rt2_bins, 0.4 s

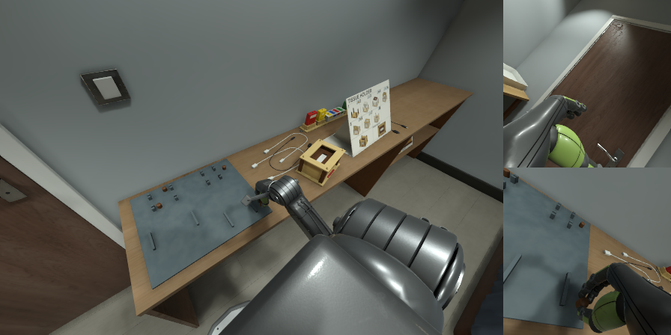R 348 -330 59, 0 0 -100, 93 -37 0, 9, tips 15 35 124, 24 60 126, 7 59 125, -10 41 57, -22 41 52. L 254 437 388, 90 -44 0, -42 -85 -33, 96, tips 15 12 123, 21 -106 124, 4 -106 125, -13 -107 122, -28 -104 102. Base. Head -40 45. Camera 80 -52 634, 54 -45 -71, -64 -77 0

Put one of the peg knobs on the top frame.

0 142 104 144 118 110 123 255 129 127 128 128 128 128 128 128 128 128 129 128 128 129 127 128 128 128 128 128 128 0 128 128 128 128 128 128 128 128 128 128 128 128 128 128 128 128 128 128 128 128
